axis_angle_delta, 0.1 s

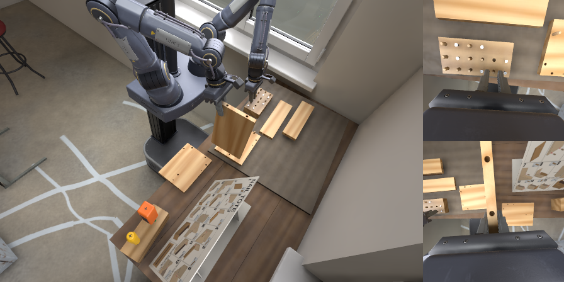R 400 -186 319, 30 2 -95, 7 -100 0, 16. L 381 166 87, 17 1 -99, 5 -100 0, 18. Base. Camera 653 -681 970, -26 47 -84, 79 60 9

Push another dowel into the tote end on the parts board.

right position: 0.0 0.0 0.1; rotation: 0.07 -1.00 -0.01 0.3; gripper: 0.0
left position: 0.0 0.0 -0.8
base: 0.0 0.0 0.0
